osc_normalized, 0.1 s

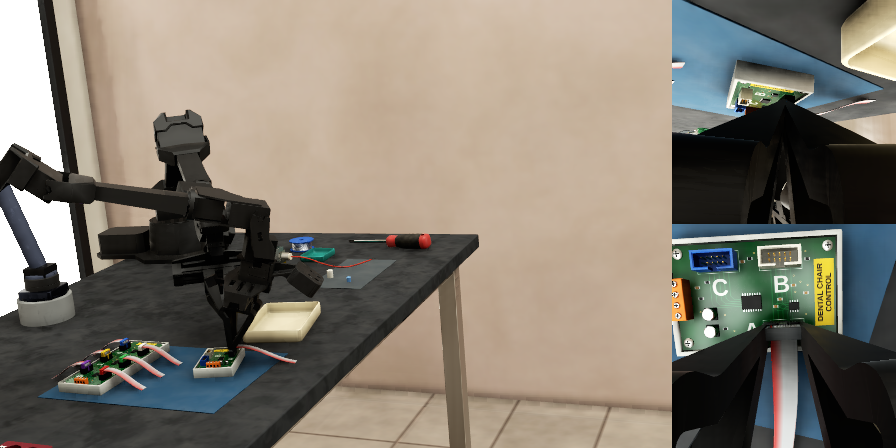R 465 -216 886, -27 -4 -96, -16 99 0, 16. L 418 -140 904, 32 -70 -63, 90 43 -1, 0. Camera 1043 -1554 1376, -28 93 -22, 96 27 -9

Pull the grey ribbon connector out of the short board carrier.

[0.000, 0.000, 0.000, -0.003, 0.005, -0.001, 0.82, 0.000, 0.000, 0.000, 0.000, 0.000, 0.000, 1.00]
